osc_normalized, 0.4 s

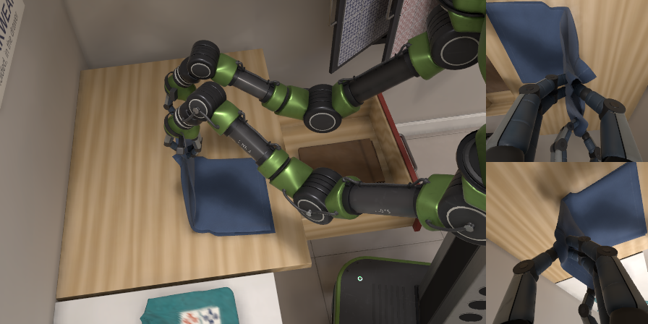R 753 -187 399, 8 13 -99, -97 25 -4, 0, tips 0 -10 145, 12 7 146, -12 6 147. L 714 -77 398, 5 -11 -99, 100 7 5, 1, tips 0 14 144, 12 -4 146, -12 -4 147. Base. Camera 381 744 1453, 13 -60 -79, -99 -15 -5

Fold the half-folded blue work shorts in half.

[0.013, 0.001, 0.001, 0.000, 0.000, 0.000, 1.00, 0.000, 0.000, 0.000, 0.000, 0.000, 0.000, 0.000, 0.000, 0.000, 0.019, -0.007, 0.001, 0.000, 0.000, 0.000, 1.00, 0.000, 0.000, 0.000, 0.000, 0.000, 0.000, 0.000, 0.000, 0.000, -0.014, -0.007, 0.003]
